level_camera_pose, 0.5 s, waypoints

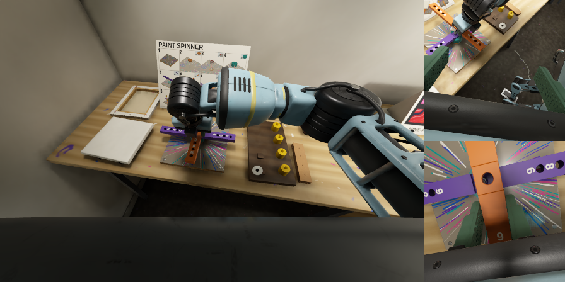R -51 393 335, 4 94 34, 99 1 -15, 29. L -267 80 121, 75 58 31, 38 -1 -92, 110. Base. Head 0 53. Camera 505, 0 80 60, 100 0 0
R487598334504594534599501485029 L433520280575558531538499408110 B500500500 E500500

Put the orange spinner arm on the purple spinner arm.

R484603334504594534599501485000
